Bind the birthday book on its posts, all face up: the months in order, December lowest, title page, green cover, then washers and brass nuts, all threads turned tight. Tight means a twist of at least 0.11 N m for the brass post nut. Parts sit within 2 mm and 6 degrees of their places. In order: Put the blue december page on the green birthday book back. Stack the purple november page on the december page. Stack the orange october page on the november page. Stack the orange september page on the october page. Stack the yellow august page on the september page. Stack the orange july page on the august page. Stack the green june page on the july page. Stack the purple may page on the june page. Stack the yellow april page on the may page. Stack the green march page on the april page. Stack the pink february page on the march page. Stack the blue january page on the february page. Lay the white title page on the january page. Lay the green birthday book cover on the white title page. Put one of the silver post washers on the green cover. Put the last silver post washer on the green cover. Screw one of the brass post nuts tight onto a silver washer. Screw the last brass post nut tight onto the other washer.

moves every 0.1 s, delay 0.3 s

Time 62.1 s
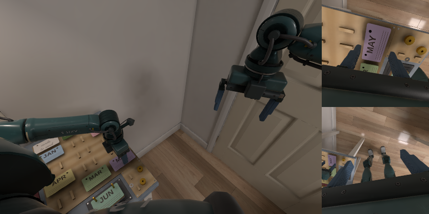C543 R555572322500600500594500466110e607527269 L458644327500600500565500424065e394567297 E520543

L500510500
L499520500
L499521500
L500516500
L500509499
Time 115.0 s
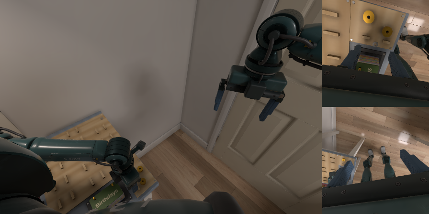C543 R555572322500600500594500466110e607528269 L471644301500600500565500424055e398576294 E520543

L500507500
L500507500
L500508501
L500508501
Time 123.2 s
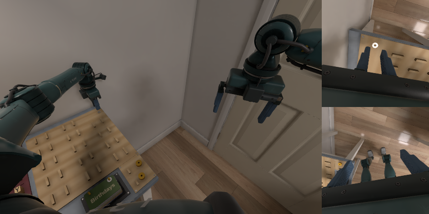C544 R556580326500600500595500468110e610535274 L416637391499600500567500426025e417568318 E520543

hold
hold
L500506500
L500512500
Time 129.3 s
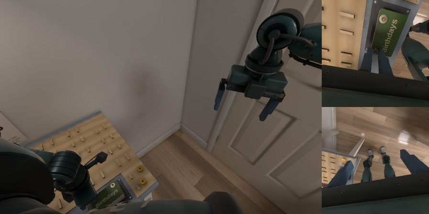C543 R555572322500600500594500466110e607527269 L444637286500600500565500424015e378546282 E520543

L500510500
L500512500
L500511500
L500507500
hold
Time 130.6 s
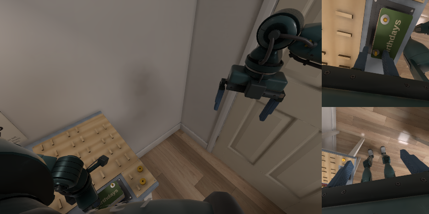C543 R555572322500600500594500466110e607527269 L444642286500600500565500424034e378550282 E520543

L519478509
L535482516
L545493520
L548504522e534553524
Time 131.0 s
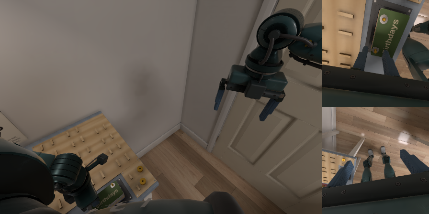C543 R555572322500600500594500466110e608527269 L445637287500600500565500424034e379549283 E520543

L548513522
L546519521500500500500
L540522518
L534521516
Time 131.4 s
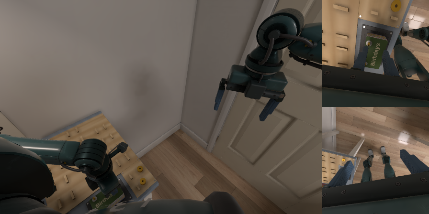C543 R555572322500600500594500466110e607527269 L464635295500600500565500424034e392571292 E520543

L524515511
L515510507
L507505503
hold
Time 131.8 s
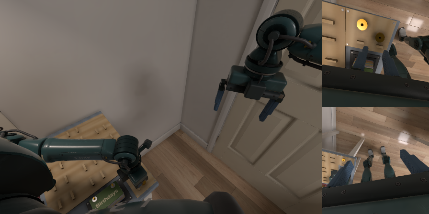C543 R555573322500600500594500466110e607527269 L480644303500600500565500424034e406583297 E520543

hold
hold
L499508500
L499516501
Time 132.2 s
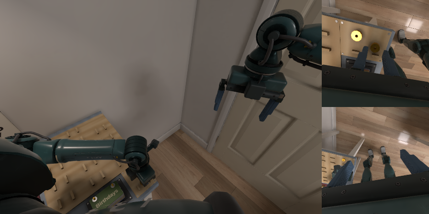C543 R555572322500600500594500466110e607527269 L483646304500600500565500424034e408584297 E520543

L499518500
L500513500
L500507500
hold
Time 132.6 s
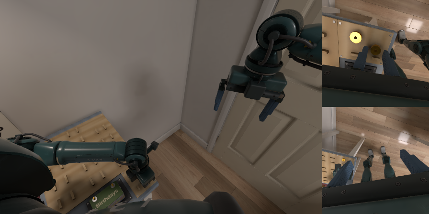C543 R555572322500600500594500466110e608527269 L482651304500600500565500424034e408586296 E520543

hold
hold
L500500500500500500466
hold
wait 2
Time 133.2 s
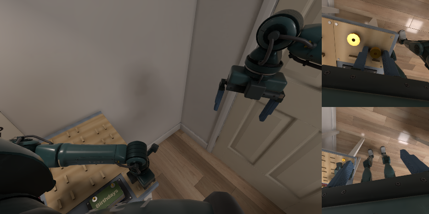C543 R555572322500600500594500466110e608527269 L482653304500600500565500424034e409586296 E520543

hold
hold
L500495500
L500485500
L496471499
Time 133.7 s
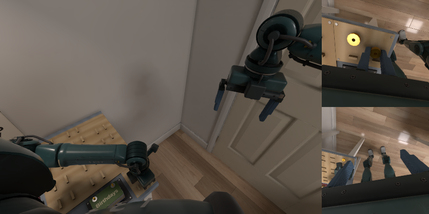C543 R555572322500600500594500466110e608527269 L482653304500600500565500424024e409586296 E520543

L491459498
L478462494
L462478489
L454494487
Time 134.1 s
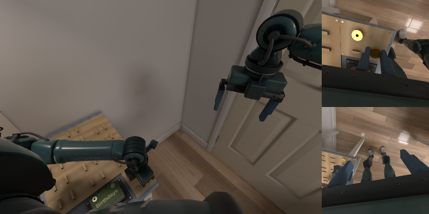C543 R555572322500600500594500466110e607527269 L481642304501600501565500424024e406582297 E520543

L455501487
L464502490
L475502494
L487501497
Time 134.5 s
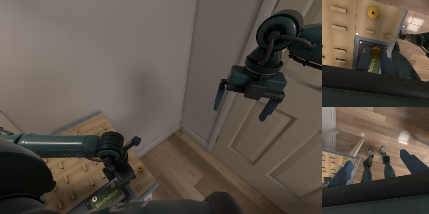C543 R555572322500600500594500466110e608527269 L464637299501600500565500424024e390568291 E520543

hold
L499500499
hold
hold
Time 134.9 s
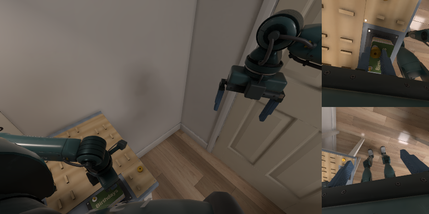C543 R555572322500600500594500466110e608527269 L457637297500600500565500424024e385562288 E520543

L500504500
L500507500
L500509500
L500508500
L500505500
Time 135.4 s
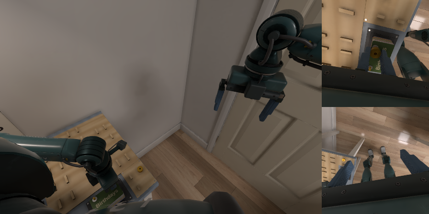C543 R555572322500600500594500466110e608527269 L457638297500600500565500424024e385562288 E520543

hold
hold
L500501499500521500500
L500501499500543500500
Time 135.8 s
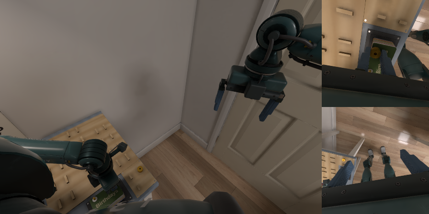C543 R555572322500600500594500466110e608527269 L457641297500600500565500424023e385563288 E520543

L500501499500552500500
L500501499500553500500
L500501499500554500500
L500501499500553500500
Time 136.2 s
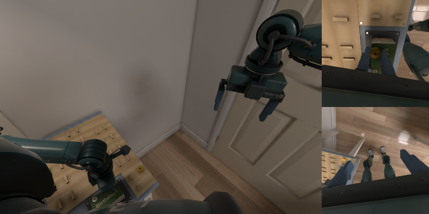C543 R555573322500600500594500466110e607527269 L457641297500600500531500405023e385562289 E520543

L500501499500553500500
L500501499500554500500
L500501499500554500500
L500501499500554500500
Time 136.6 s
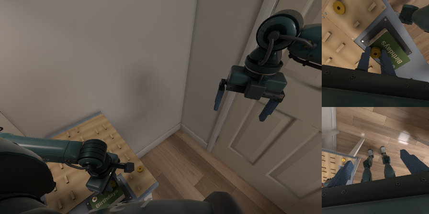C543 R555573322500600500594500466110e607527269 L457641297501600500456501410023e386561290 E520543

L500501499500553501500e501496506
L500501499500553501500
L500501499500553500500
L500501499500554500500
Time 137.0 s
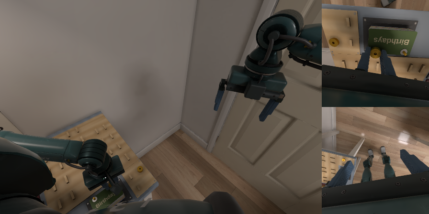C543 R555573322500600500594500466110e607528269 L457641297501600500406501466023e386560291 E520543

L500501499500554501500
L500501499500554501500
L500501499500553501500
L499501500500549501500
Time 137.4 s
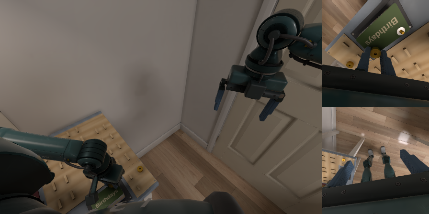C543 R555572322500600500594500466110e607527269 L457640297501600500409501542023e386558293 E520543

L499501500500531500500
L499501500500512500500
hold
hold
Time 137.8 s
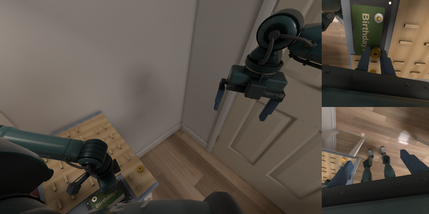C543 R555572322500600500594500466110e607527269 L457640297501600500459500591023e387557294 E520543

L500501500500500501511
hold
hold
L500500500
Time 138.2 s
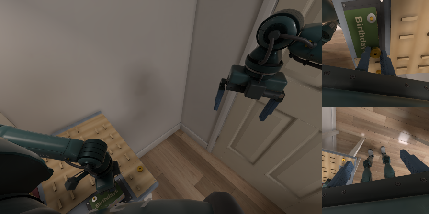C543 R555572322500600500594500466110e607527269 L457640297501600500463500593023e387557294 E520543

L500499500500496500500
L500499500500478499500
L500500500500458499500
L500500500500449500500
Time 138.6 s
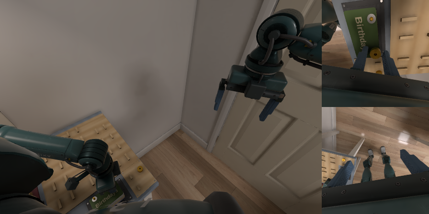C543 R555572322500600500594500466110e607527269 L457641297500600500463500593034e387558294 E520543

L500500500500447500500
L500500500500446500500
L500500500500446500500
L500500500500446500500e501501500
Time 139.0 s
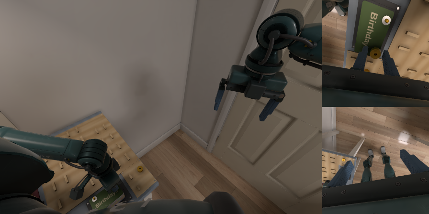C543 R555572322500600500594500466110e607527269 L457641297500600500417500556034e386559292 E520543

L500500500500446500500
L500500500500447500500
L500501500500447500500
L500500500500446499500
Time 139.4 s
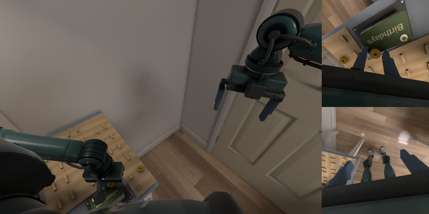C543 R555572322500600500594500466110e607527269 L457641297500600500402500481034e386559292 E520543

L500500500500446499500
L500500500500446500500
L500500500500447500500
L500500500500447500500
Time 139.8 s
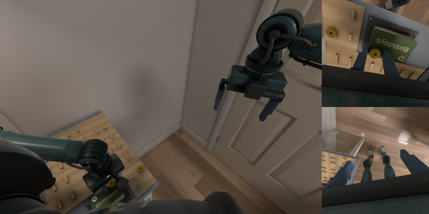C543 R555572322500600500594500466110e607527269 L456641297501600500444500417034e386561290 E520543

L500500500500446500500
L500500500500446500500
L500500500500446500500
L500500500500447500500e500502498
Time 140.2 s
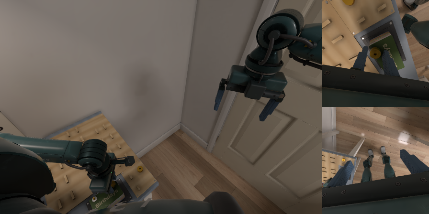C543 R555572322500600500594500466110e607527269 L457641297500600500519500402034e385563288 E520543

L500500500500446500500
L500500500500446500500
L500501499500446500500
L500500500500447500500
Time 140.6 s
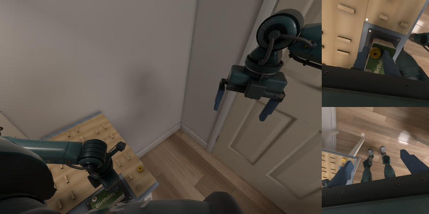C543 R555572322500600500594500466110e607527269 L457641297500600500583500444034e385564287 E520543

L500500500500447500500
L500500500500446500500
L500500500500446500500
L500500500500446500500e499503497
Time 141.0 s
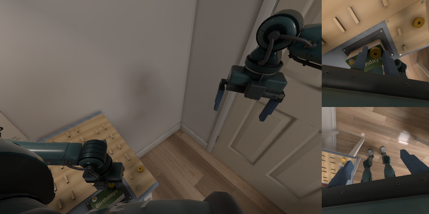C543 R555572322500600500594500466110e608527269 L457641297500600500598500519034e385566285 E520543

L500500500500450500500
L500500500500468500500
hold
hold
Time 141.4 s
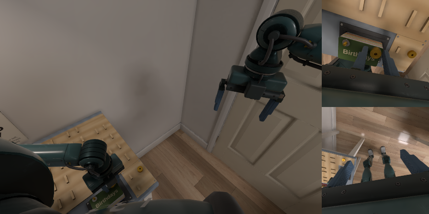C543 R555572322500600500594500466110e607528269 L456641297500600500556500583034e385568283 E520543

L500500500500500500500
hold
L500500500500500500466
hold
hold
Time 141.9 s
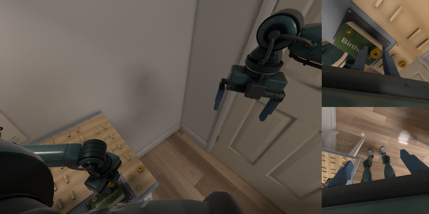C543 R555572322500600500594500466110e607527269 L457641297500600500540500592034e385568283 E520543

hold
L500500499500504500500
L500500500500522500500
L500500500500542500500
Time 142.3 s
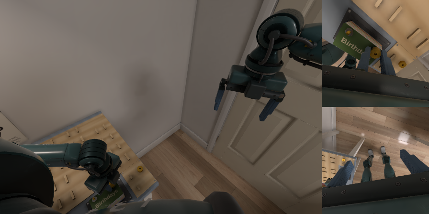C543 R555572322500600500594500466110e607527269 L457641297500600500540500592023e385568283 E520543

L500500500500552500500
L500500500500553500500
L500500500500553500500
L500500500500553500500
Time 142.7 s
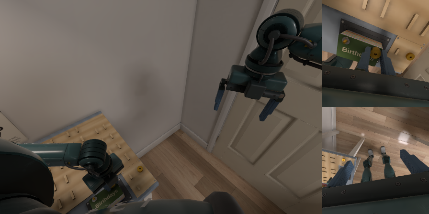C543 R555572322500600500594500466110e607527269 L457641297500600500579500561023e385567284 E520543

L500500500500554500500
L500500500500554500500
L500500500500554500500
L501500500500554500500
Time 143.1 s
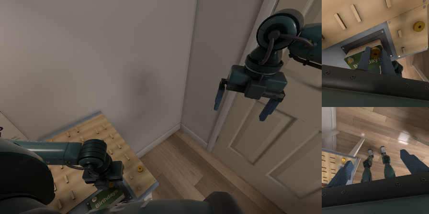C543 R555572322500600500594500466110e607527269 L456641297500600500599500488023e385565286 E520543

L501500500500554500500
L501500500500554500500
L500500500500554500500
L500500500500554500500e501493506
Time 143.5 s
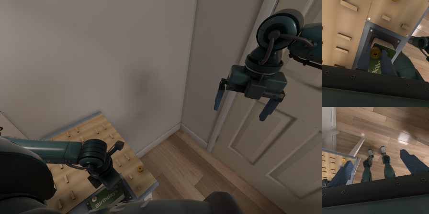C543 R555572322500600500594500466110e607527269 L456641297500600500561500421023e385564288 E520543

L500500500500554500500
L501500500500553499500
L501500500500553499500
L501500499500554500500
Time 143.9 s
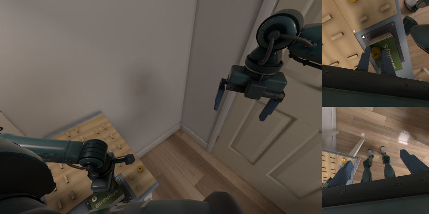C543 R555572322500600500594500466110e608527269 L456641297500600500487500401023e386561290 E520543

L500500499500554500500
L500500500500554500500
L500501500500554500500
L500500500500554500500
